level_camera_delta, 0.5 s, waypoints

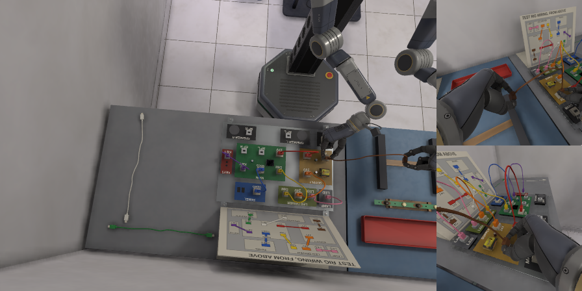R 434 1147 244, -11 73 -67, -99 -8 8, 8, tips 16 30 124, 15 61 126, 6 45 63, -10 43 56, -22 42 51. L 665 1025 203, -53 85 9, 18 0 98, 8, tips 14 -30 125, 16 -62 125, 7 -45 63, -10 -43 56, -22 -42 51. Base. Camera 1206, 1 97 24, 100 -1 0

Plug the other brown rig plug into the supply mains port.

R505504500500500500492t500509498i501491497m500500500r500500501l500500500 L500500500500500500492t501490498i501509497m500500501r500500500l500500500 B500500500
